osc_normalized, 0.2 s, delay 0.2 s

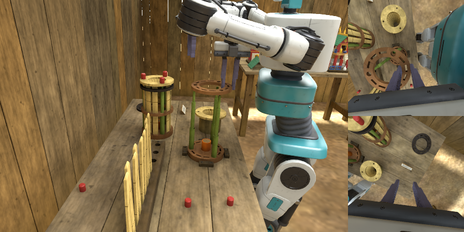R 498 -383 348, 0 0 -100, 51 -86 0, 48. L 247 57 318, 0 -1 -100, -98 -19 1, 29. Base. Camera 191 1016 608, 25 -88 -41, -96 -28 2

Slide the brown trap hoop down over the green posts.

[0.000, 0.000, 0.000, 0.000, 0.000, 0.000, 0.25, 0.008, -0.001, -0.079, 0.000, 0.000, 0.000, 0.72, 0.000, 0.000, 0.000]
